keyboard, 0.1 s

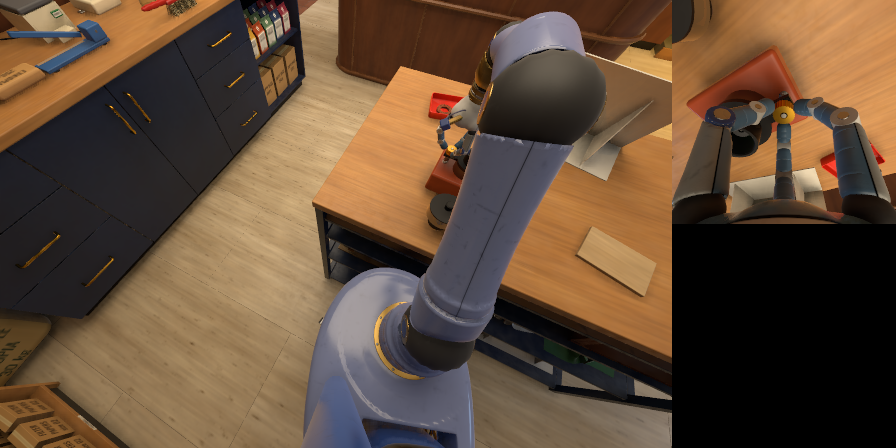R 321 497 502, 0 100 0, -1 0 100, 25, tips 0 -21 146, 17 11 146, -17 10 146. Base. Head 8 62. Camera 628, 0 88 47, 100 0 0

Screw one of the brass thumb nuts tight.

> q11 z2
